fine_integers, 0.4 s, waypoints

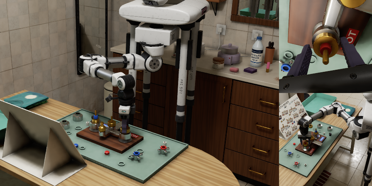R 697 36 96, 0 0 -100, -97 -24 0, 56. Base. Camera 2271 661 935, -88 -31 -36, -35 94 3
69669,3557,9634,-24707,19344,0,5573,0,0,0

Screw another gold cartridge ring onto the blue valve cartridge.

69672,3557,11387,-24701,19331,-4,5574,1,-4,-1
